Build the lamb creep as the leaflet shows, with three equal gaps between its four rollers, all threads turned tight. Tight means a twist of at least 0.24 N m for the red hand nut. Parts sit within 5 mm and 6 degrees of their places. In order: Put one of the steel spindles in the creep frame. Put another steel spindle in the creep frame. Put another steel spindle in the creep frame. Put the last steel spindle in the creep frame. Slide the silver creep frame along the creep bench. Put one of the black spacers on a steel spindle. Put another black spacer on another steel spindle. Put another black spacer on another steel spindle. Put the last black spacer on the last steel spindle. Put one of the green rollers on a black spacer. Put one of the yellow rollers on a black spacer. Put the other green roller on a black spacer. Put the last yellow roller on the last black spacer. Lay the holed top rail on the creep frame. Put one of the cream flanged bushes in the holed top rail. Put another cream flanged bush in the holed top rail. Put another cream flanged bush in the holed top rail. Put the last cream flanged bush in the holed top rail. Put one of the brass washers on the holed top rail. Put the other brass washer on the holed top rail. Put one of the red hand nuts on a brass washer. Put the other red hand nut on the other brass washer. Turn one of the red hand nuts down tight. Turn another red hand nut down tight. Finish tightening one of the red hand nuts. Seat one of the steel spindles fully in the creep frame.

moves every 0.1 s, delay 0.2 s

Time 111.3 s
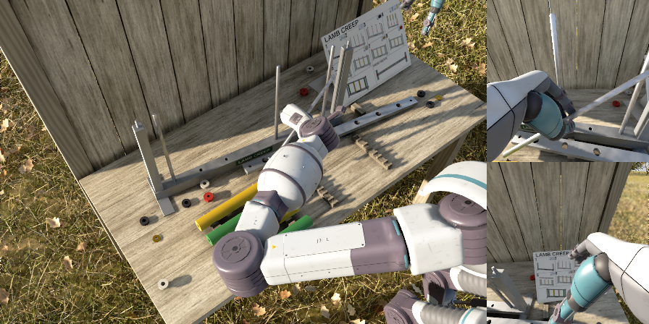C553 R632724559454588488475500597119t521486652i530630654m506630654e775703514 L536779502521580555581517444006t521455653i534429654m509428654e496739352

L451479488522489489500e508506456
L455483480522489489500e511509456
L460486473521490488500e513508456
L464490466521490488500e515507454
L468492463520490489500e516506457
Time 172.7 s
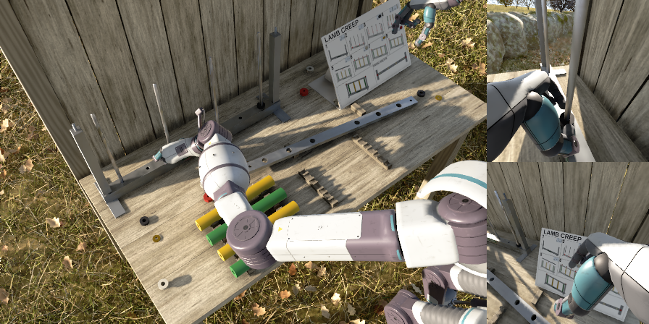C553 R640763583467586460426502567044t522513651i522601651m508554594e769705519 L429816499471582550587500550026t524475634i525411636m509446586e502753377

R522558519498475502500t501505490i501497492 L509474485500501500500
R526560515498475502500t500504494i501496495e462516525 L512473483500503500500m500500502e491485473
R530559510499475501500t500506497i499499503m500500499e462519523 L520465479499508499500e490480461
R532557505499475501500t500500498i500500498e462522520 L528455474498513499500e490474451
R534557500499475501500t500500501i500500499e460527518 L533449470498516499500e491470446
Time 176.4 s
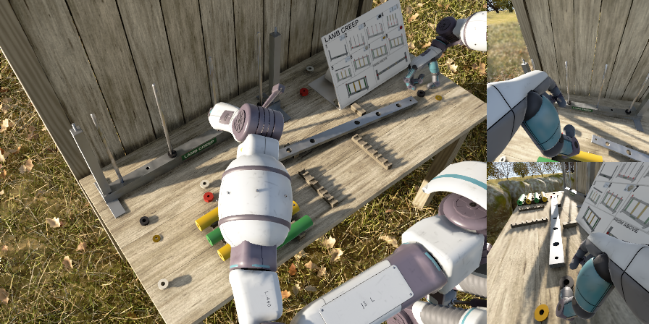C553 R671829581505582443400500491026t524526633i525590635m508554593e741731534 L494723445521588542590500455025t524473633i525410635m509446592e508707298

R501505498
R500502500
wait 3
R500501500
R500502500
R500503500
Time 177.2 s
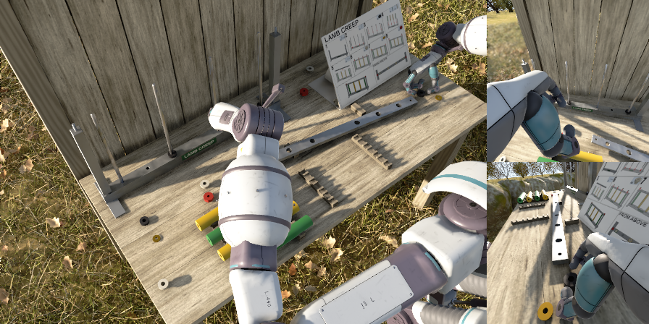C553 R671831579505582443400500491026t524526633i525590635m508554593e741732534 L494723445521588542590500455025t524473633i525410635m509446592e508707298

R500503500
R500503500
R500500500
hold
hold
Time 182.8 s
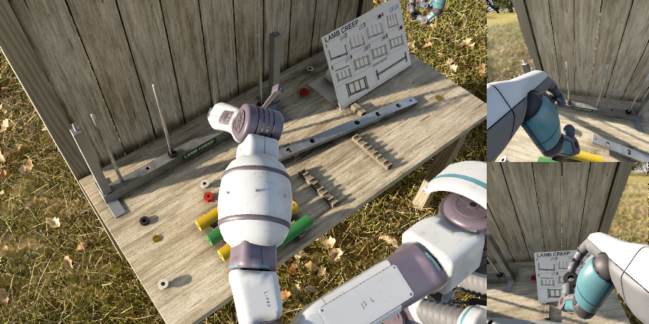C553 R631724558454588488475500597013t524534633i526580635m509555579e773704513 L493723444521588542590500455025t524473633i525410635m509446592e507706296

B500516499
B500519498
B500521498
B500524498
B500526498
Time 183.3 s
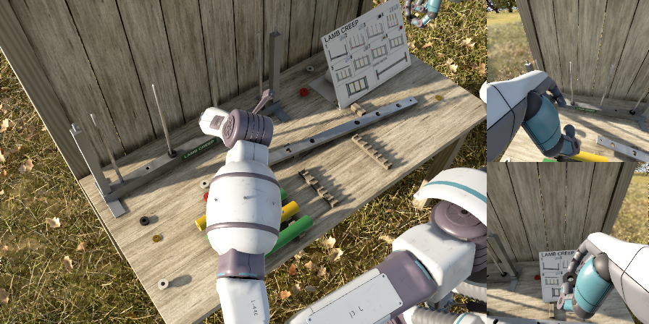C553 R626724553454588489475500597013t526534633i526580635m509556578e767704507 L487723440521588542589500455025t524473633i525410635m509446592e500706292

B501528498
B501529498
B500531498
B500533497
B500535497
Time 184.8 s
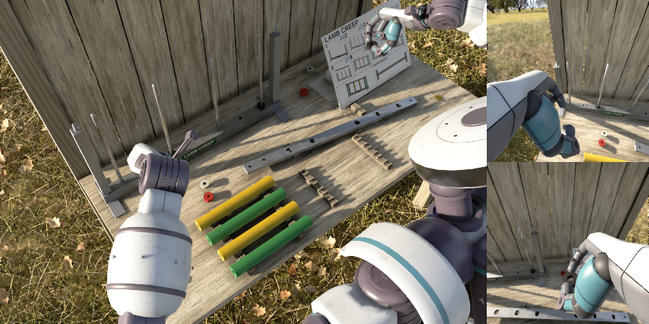C553 R586723519454588490478500598013t526534633i526580635m509556578e727704470 L445723410522588541588500452025t524473633i525410635m509446592e454706262

B500542496
B500542497
B500541497
B500540497
B500539497
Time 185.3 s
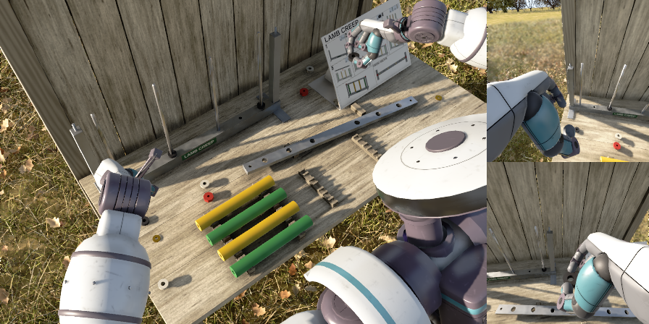C553 R571723507454588491479500598013t526534633i526580635m509556578e711704456 L428723399523588541587500451025t524473633i525410635m509446592e435706251

B501538497
B501536497
B500535497
B500534498
B500532498
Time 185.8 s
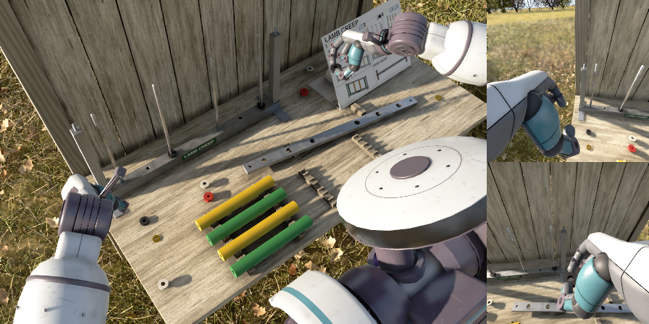C553 R557724496453588491480500598013t526534633i526580635m509556578e697704443 L413723390523588541587500450025t524473633i525410635m509446592e419706242

B500530498
B500528498
B501526498
B501524498
B500522498
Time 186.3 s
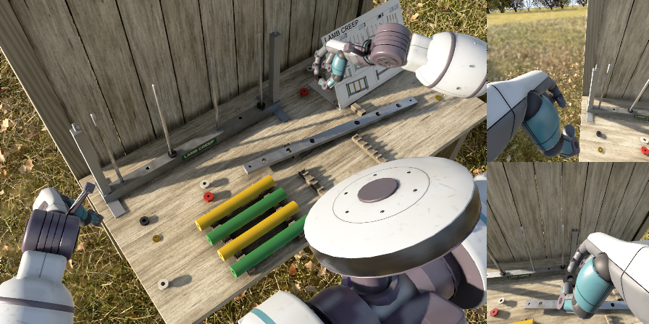C553 R547723487453588491481500598013t526534633i526580635m509556578e685704433 L402723382524588541586500450025t524473633i525410635m509446592e406706234

B500519498
B500516499
B500514499
Rt499506498 B500512499
B500509499
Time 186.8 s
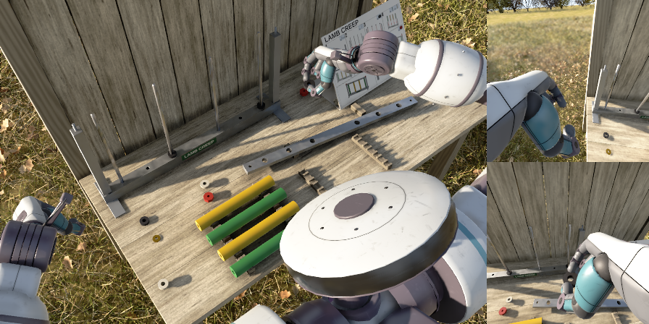C553 R540723482453588492481499598013t526534633i526580635m509556578e678704427 L394723377524588541586500449025t524473633i525410635m509446592e398706229

B500506500
hold
hold
hold
R491501507500504501500
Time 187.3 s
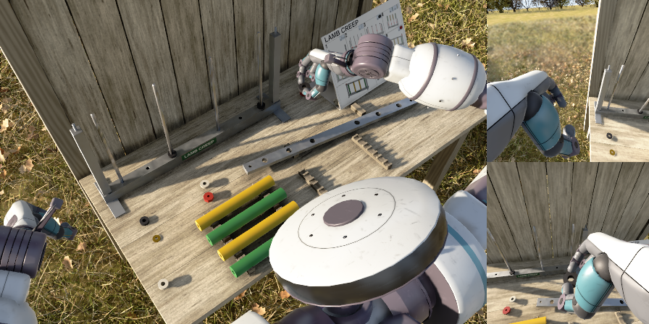C553 R537723480453588492482500598013t524534633i526580635m509556578e676704425 L391723376524588541586500449025t524473633i525410635m509446592e395706228

R478501515500509501500
R464502524501514501500
R454502531501517502500
R450503534501520503500e444499544
R450503534501521503500e439499542
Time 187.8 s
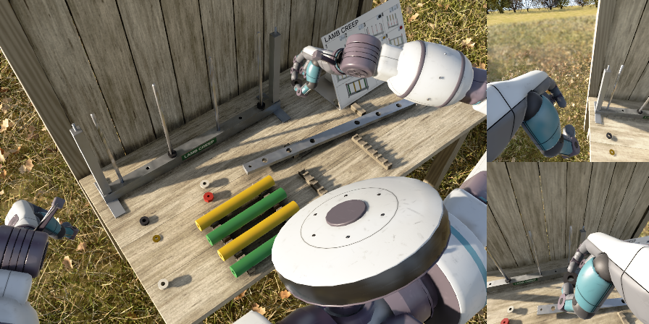C553 R527724487451587499496499600013t524534633i526580635m509556578e663704438 L392723376524588540586500449025t524473633i525410635m509446592e395706228

R450501533502521503500e434499539
R449502533502520502500e432499535
R449502534502520502500e428499531
R449502534502521502500e427499526
R449503534502521503500e426499521
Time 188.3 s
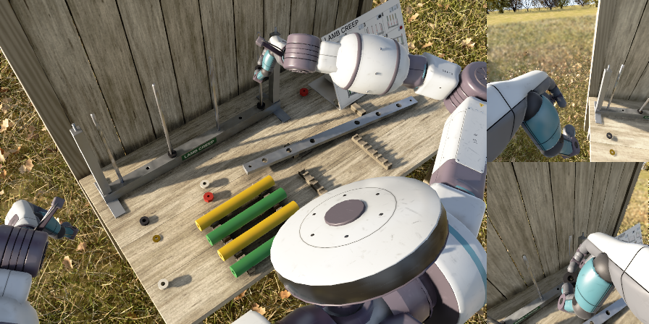C553 R501725505449585516530500595013t524534633i526580635m509556578e629703456 L392723376524588540586500449025t524473633i525410635m509446592e395707228

R450501533502520503500e425499516
R458507528501517502500e437501510
R468509521502513501500e450502506
R483511513502508501500e473504502
R494515505e488507501
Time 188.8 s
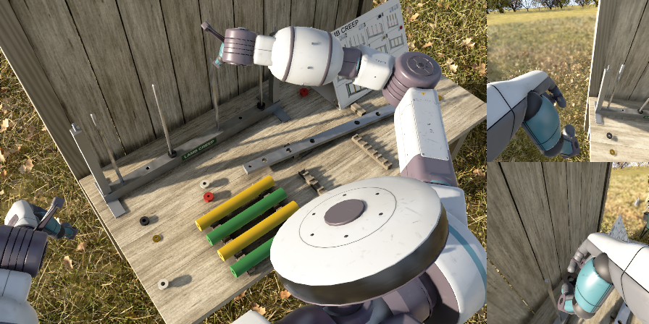C553 R476727522454582534561501580013t524534633i526580635m509556578e596703463 L391723376524588540586500449025t524473633i525410635m509446592e395706228

R500506502
hold
hold
hold
hold
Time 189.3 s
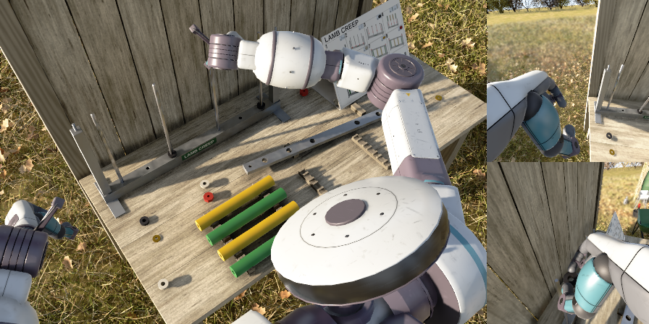C553 R474731524455581536563500578013t524534633i526580635m509556578e593705463 L392723376524588540586500449025t524473633i525410635m509446592e395706228

hold
R499500501
R497501502
R495501503
R495501503
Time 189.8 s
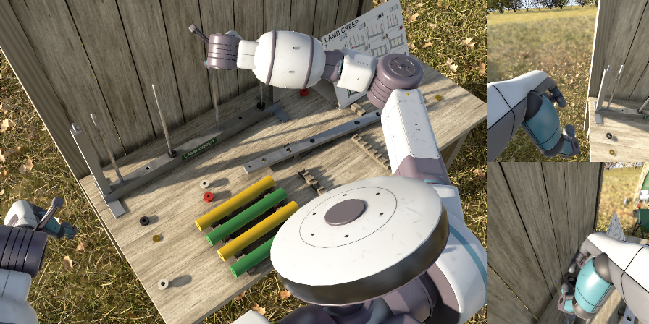C553 R474731524455581536563500578013t524534633i526580635m509556578e593705463 L392723376524588540586500449025t524473633i525410635m509446592e395706228

R495501503t501506498
R496501503
R496501503
R496501503
R495501503
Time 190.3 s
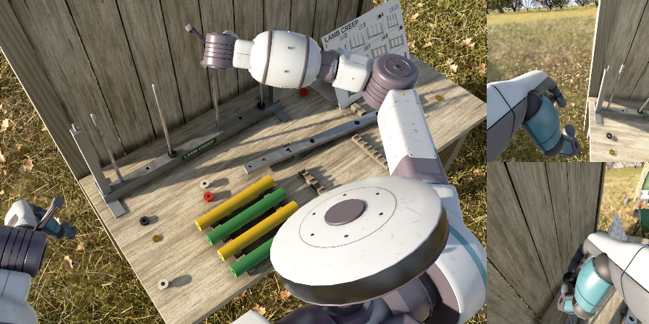C553 R471732526455582536563500578013t525534634i526580635m509556578e590705463 L391723376524588540586500449025t524473633i525410635m509446592e395706228

R495501503
R495501503
R496501503
R496501503
R496501503
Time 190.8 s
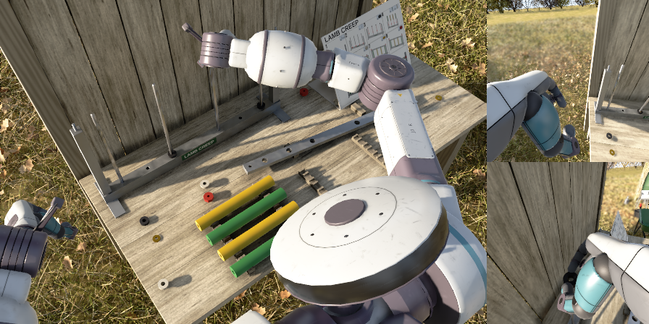C553 R469732527455582536563500578013t525534634i526580635m509556578e587706463 L391723376524588540586500449025t524473633i525410635m509446592e395706228

R497501503
R498502503
R500503502
R501504502
R501504502
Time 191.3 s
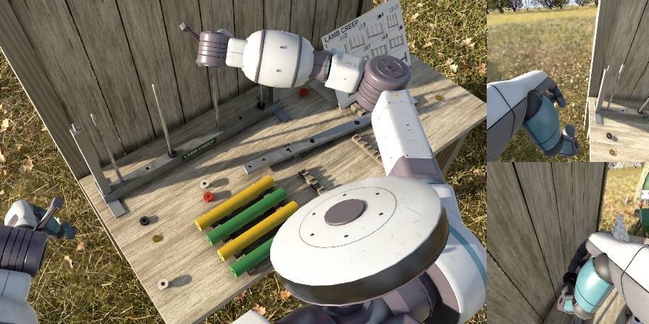C553 R467733529455582536563500578013t525534634i526580635m509556578e586706463 L391723376524588540586500449025t524473633i525410635m509446592e395706228

R500504502
R500504502
R500505501e501499500
R500506499
R500505499
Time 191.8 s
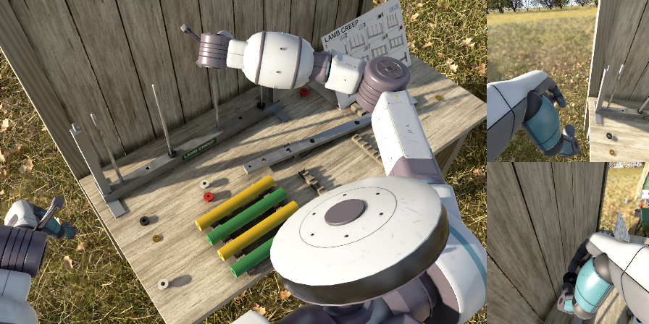C553 R468736529455582536563500578013t525534634i526580635m509556578e586707463 L391723376524588540586500449025t524473633i525410635m509446592e395706228

R500505499
R500505499
R500504499
R500502500
hold
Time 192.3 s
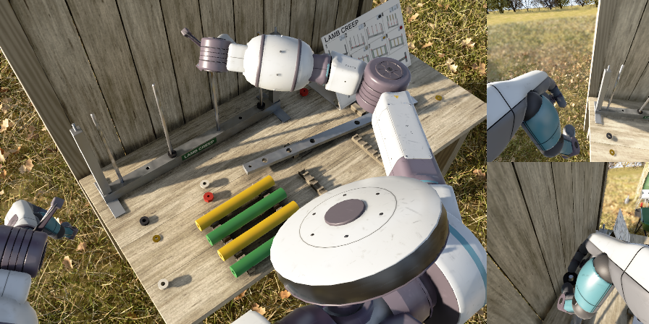C553 R467738529455582536563500578013t525534634i526580635m509556578e586708463 L391723376524588540586500449025t524473633i525410635m509446592e395706228

hold
R500511500
R500524500
R500540500e500515500
R500549501e501519499
R500556501e501524498
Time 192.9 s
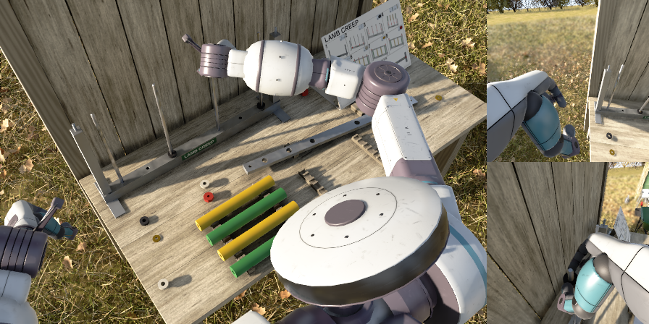C553 R467749529455582536563500578013t525534634i526580635m509556578e587712463 L391723376524588540586500449025t524473633i525410635m509446592e395706228

R500556500e499525498
R500556499e497524498
R500555500e497524497
R500555500e496524496
R500556500e496526495
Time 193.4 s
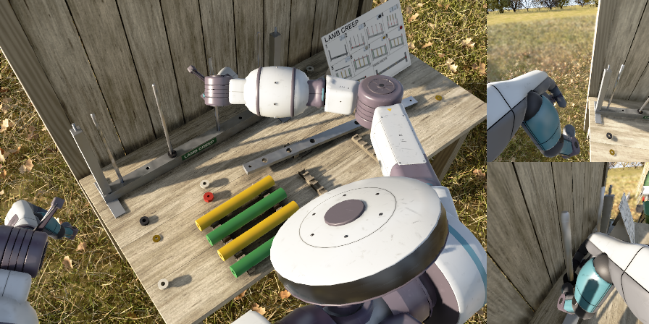C553 R467775529455582536563500578013t525534634i526580635m509556578e586724462 L391723376524588540586500449025t524473633i525410635m509446592e395706228

R500555500e494525495
R501555500e492525495
R500554500e492524494
R500554499e490525493
R500544500e491520494
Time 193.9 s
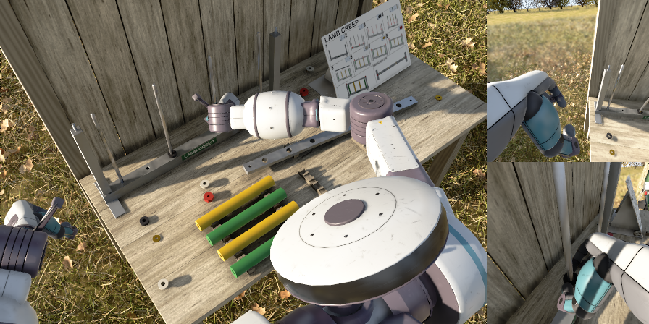C553 R467807529455582536563500578013t525534634i526580635m509556578e583737459 L391723376524588540586500449025t524473633i525410635m509446592e395706228

R501532500
R500519500t501507498
R500510500
R501504500
hold
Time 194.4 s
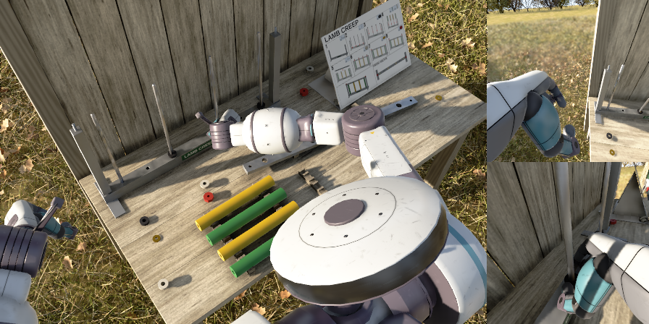C553 R467819529455581536563500578012t526535633i527579635m509556578e580744457 L391723376524588540586500449025t524473633i525410635m509446592e395706228

hold
hold
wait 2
R500501500
hold
hold
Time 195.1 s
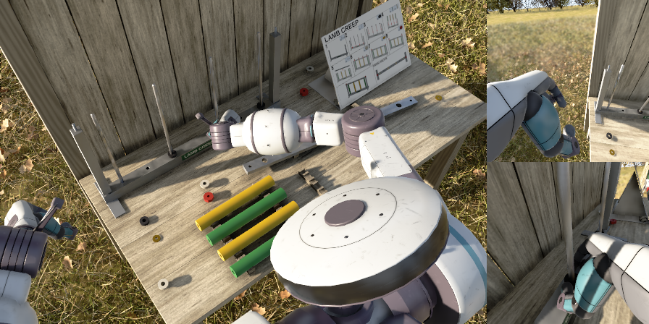C553 R467819529455581536563500578012t526535633i527579635m509556578e580745457 L391723376524588540586500449025t524473633i525410635m509446592e395706228

hold
R500500500
hold
hold
hold
hold
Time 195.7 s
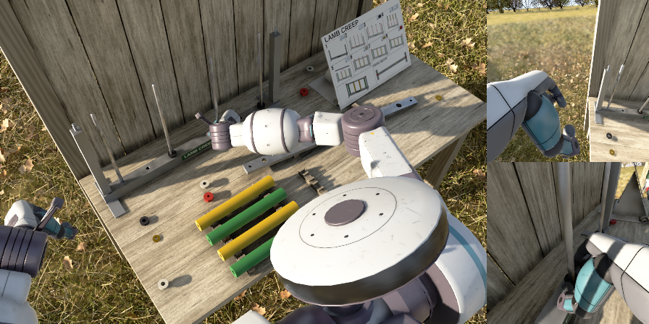C553 R467819529455582536563500578012t526535633i527579635m509556578e580745457 L391723376524588540586500449025t524473633i525410635m509446592e395706228

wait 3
Rt500505498
R500502500t500502499i500498499
R501503500t500499500i500501500
hold
Rt500499500i500501500
Rt500499500i500501500
Rt500497500i500503500
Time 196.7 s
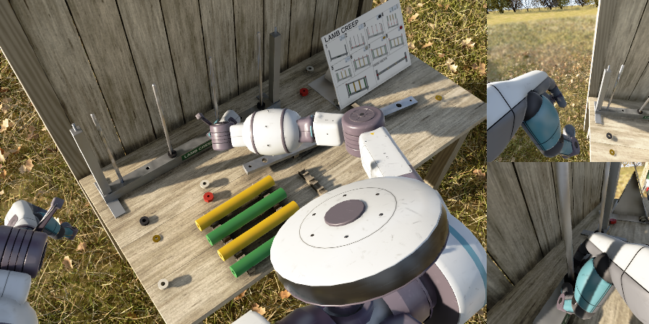C553 R467820529455582536563500578014t526534634i527580635m509556578e580745457 L391723376524588540586500449025t524473633i525410635m509446592e395706228

Rt500493500i499508500m500499504
Rt499489501i498511500m500499507
Rt498494500i498507500m500500507
Rt499499499m500500508
Rt499502499m500500507
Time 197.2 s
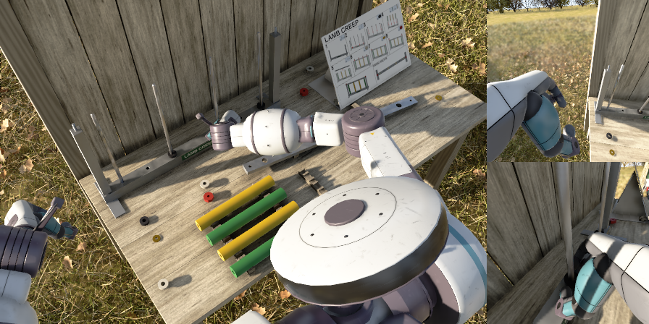C553 R467820529455582536563500578028t525524634i525591635m509555584e580745457 L391723376524588540586500449025t524473633i525410635m509446592e395706228

Rm500499506
Rm500500504
hold
hold
R500499500
R503494497
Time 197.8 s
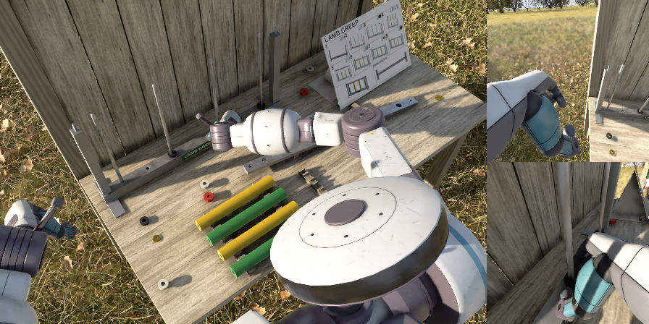C553 R467820529455582536563500578026t524526633i525591635m509554593e580745457 L391723376524588540586500449025t524473633i525410635m509446592e395706228

R507487494
R511480491
R512476488e519488504
R511476485e518487504
R505479480500499500500e515489503
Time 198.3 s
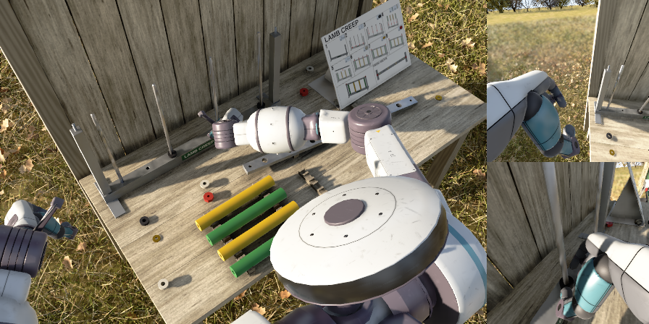C553 R472811525455581536563500578026t524526633i525591635m509555593e586742458 L392723376524588541586500449025t524473633i525410635m509446592e395706228

R491490467500495500500e505496501
R476500453499492500500e494503499
R467507445499491499500e486508498
R465508445500491499500e481509498
R465508445500490500500e479509497
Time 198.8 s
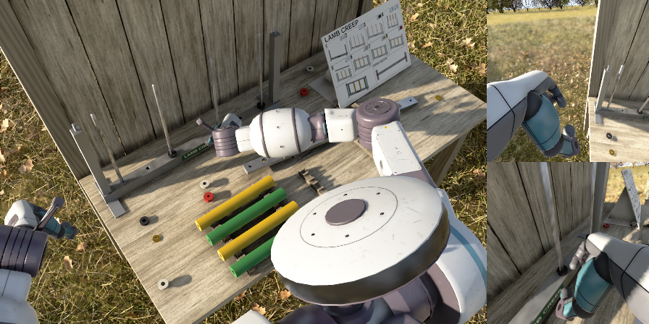C553 R465808506452582532556500583026t524526633i525591635m509555593e587741458 L392723376524588540586500449025t524473633i525410635m509446592e395706228

R466508446500490500500e479509496
R466509446500490500500e476510495
R465509445499490500500e474511494
R465508446499491500500e473511493
R466509446499491500500e471510492
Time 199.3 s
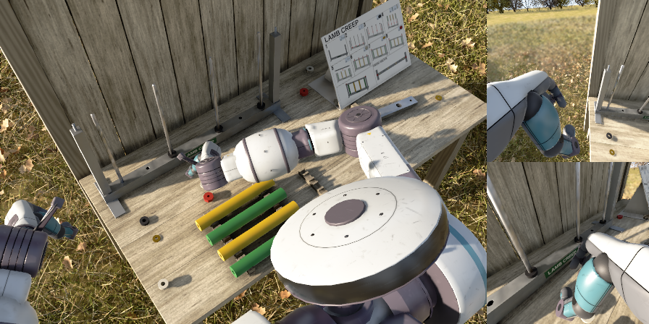C553 R447812477447582523540500592026t524526633i525591635m509555593e575746456 L392723376524588540586500449025t524473633i525410635m509446592e395706228

R466509446500490500500e470510491
R465508446500490501500e469510490
R465508445500490501500e467511488
R466509447500491500500e466511487
R467511458500492500500e469510486
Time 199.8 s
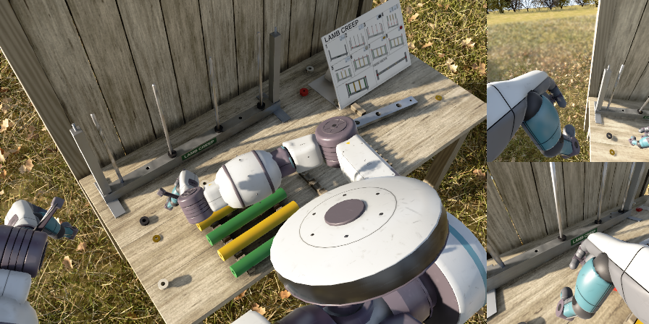C553 R428817445444581513523500597026t524526633i525591635m509555593e559751451 L392723376524588540586500449025t524473633i525410635m509446592e395706228

R470513473499495500500e473509487
R477513488499497500500e480507489
R484511497e487506492
R492506501e494502496
hold
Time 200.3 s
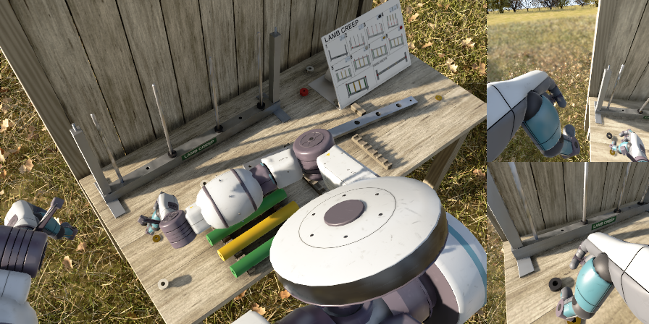C553 R416823435443582509516500599026t524526633i525591635m509555593e546755444 L391723376524588540586500449025t524473633i525410635m509446592e395706228

hold
hold
R493505502
R486510503
R483515503
R484516502
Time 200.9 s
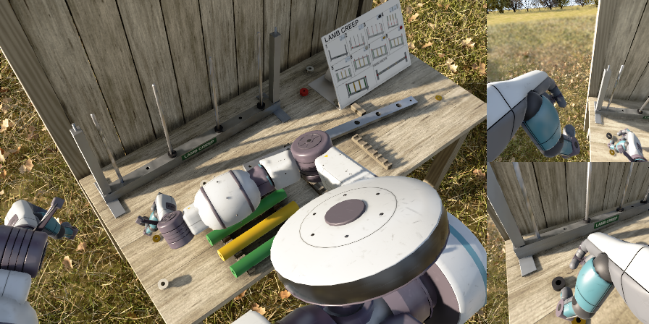C553 R413825436443582509516500599026t524526633i525591635m509555593e544757443 L392723376524588540586500449025t524473633i525410635m509446592e395706228

R489515502e490505493
R494510501
R498505501
R500502501
hold
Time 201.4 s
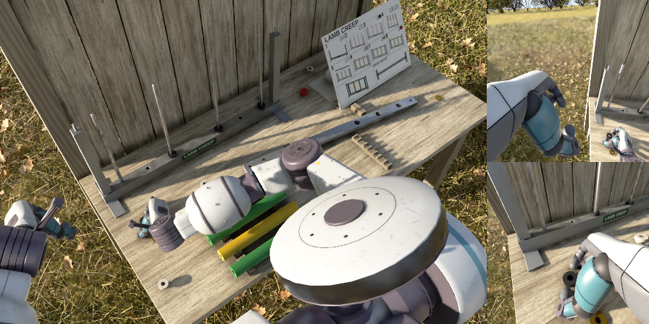C553 R408832437443582509516500599026t524526633i525590635m509555593e539759439 L391723376524588540586500449025t524473633i525410635m509446592e395706228

hold
Rt500503500i500497500
Rt500505500i501496500
hold
Ri501496500
Rt499502500i500496500
Rt499502500i500496500
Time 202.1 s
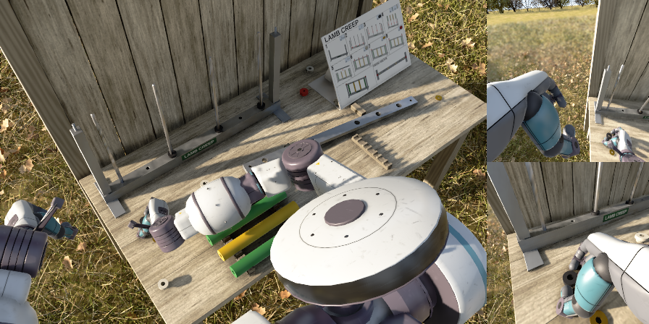C553 R408832437443582509516500599020t525530633i526586635m509555593e539759439 L391723376524588540586500449025t524473633i525410635m509446592e395706228

Rt499503500i500496501
Rt499503500i500496501
Rt499500500i500501500
Rt500501500i500499499m500500499
Rt500503499i501497498m500500496
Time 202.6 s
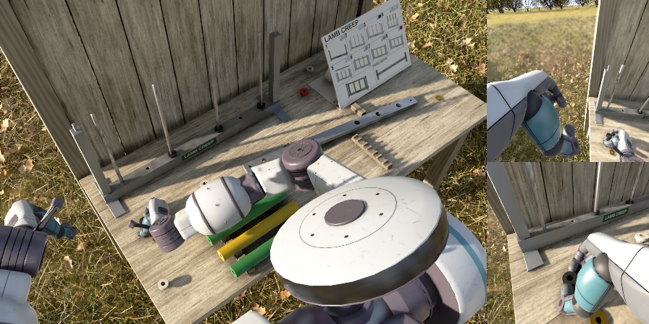C553 R408832437443582509516501599015t524532633i526581636m509555593e539759439 L392723376524588540586500449025t524473633i525410635m509446592e395706228

Rt500505499i501494498
R499493500t500504498m500500496
R499481500t500504499m500500496
R498463503t500503499i500497499m500500496e502481511
R498448507500498500500t500502500i500497500m500500496e503471516
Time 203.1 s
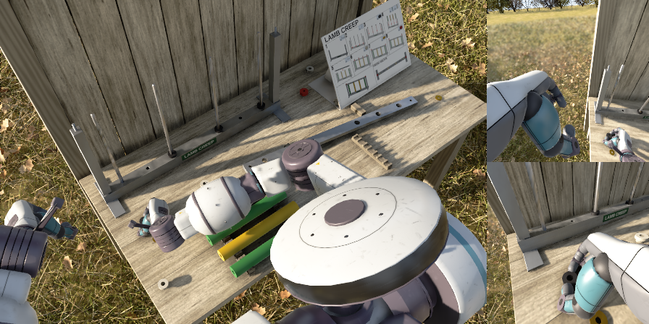C553 R407828437443582509516500599014t524534633i526581635m509555588e540758440 L391723376524588540586500449025t524473633i525410635m509446592e395706228

R495438513500496500500m500500496e505465518
R493436518500495500500e507464517
R492438522500494500500e507463516
R491439523500493500500e507463515
R491439523500493500500e507464513
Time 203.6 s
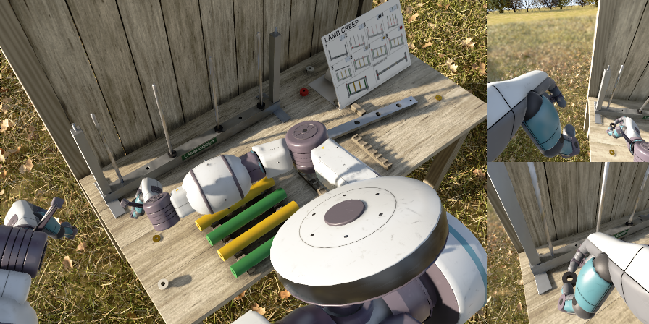C553 R405798444442582506510500600014t524534634i526581636m509555582e542741448 L391723376524588541586500449025t524473633i525410635m509446592e395706228

R491439524500493500500e507465512
R491438524500493500500e506465510
R492440524500493500500e505466508
R491438524500494501500e504466506
R491440524499494500500e504467505
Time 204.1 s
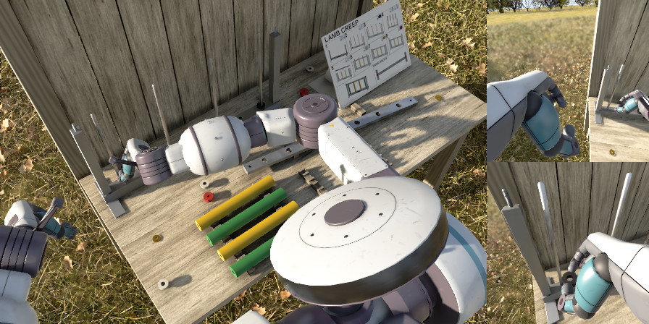C553 R400767456442582499497499600014t524534634i526581636m509555582e545723454 L391723376524588541586500449025t524473633i525410635m509446592e395706228

R491439523500493500500e501469503
R491439524500493500500e501470502
R491443522500494501500e499472500
R493454518500495501500e497478499
R495471513500496501500e497486499
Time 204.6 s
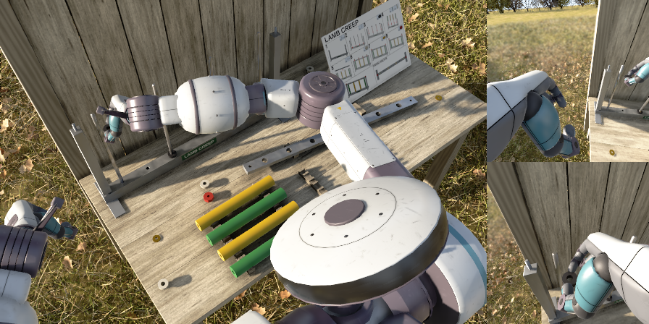C553 R395736467443582491485500599014t524534634i526581636m509555582e545707455 L391723376524588540586500449025t524473633i525410635m509446592e395707228

R497495508500498500500
R498507504i501496498
Ri501497498
R500501500
Ri500497499
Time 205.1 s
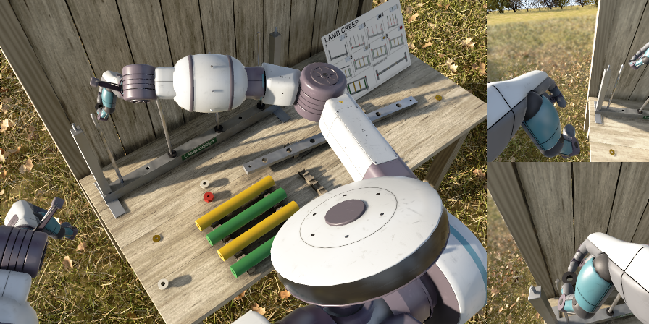C553 R394730471443582489482500598014t524533634i526581635m509555582e544704455 L391723376524588540586500449025t524473633i525410635m509446592e395706228

Rm500500501
R499501500
R497502500
R495502499
R495501498
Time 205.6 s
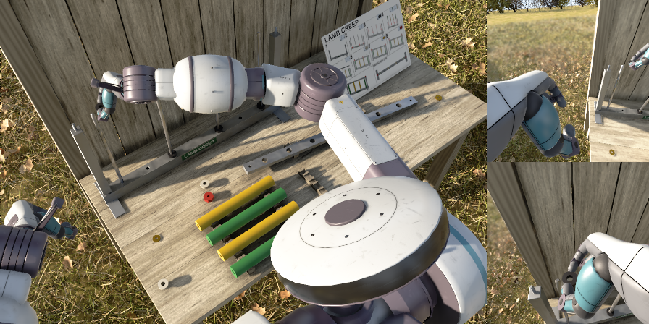C553 R393731471443582490482500598014t524533634i526581635m509555583e544704455 L392723376524588540586500449025t524473633i525410635m509446592e395706228

R495500498
R496500499
R495501499
R495501499
R495501499
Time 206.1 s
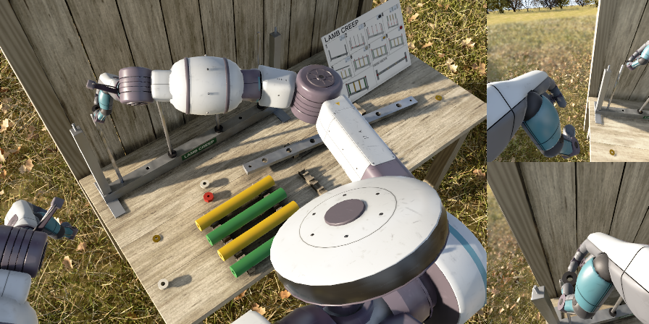C553 R391731470443582490482500598014t524533634i526581635m509555583e542705454 L391723376524588540586500449025t524473633i525410635m509446592e395706228

R495501499
R495501498
R495501498
R496501499
R495501499
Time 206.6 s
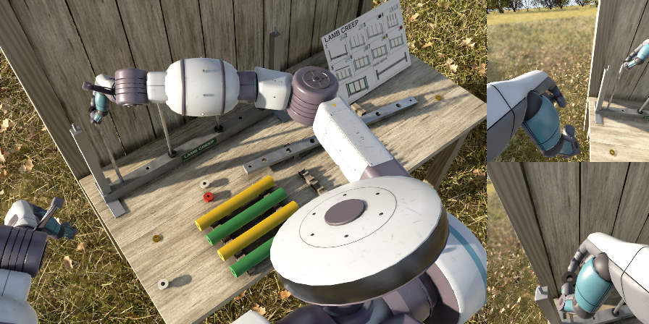C553 R388732469443582490482500598014t524533634i526581635m509555583e539705453 L391723376524588540586500449025t524473633i525410635m509446592e395706228

R496501500
R497502500
R499503501
R499504501
R499504502
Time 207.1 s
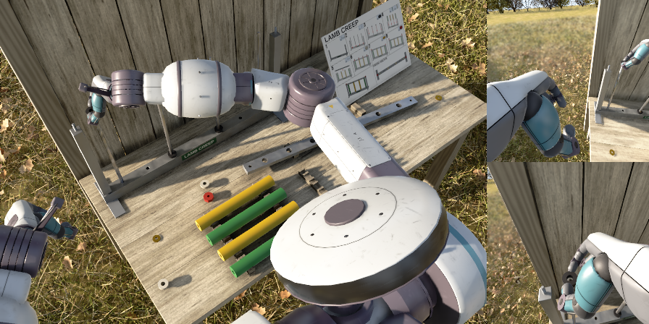C553 R386733469443582490482500598014t524533634i526581635m509555583e537706452 L391723376524588540586500449025t524473633i525410635m509446592e395706228

R498504502
R499504501
R500505500e502499501
R501506500
R501505500
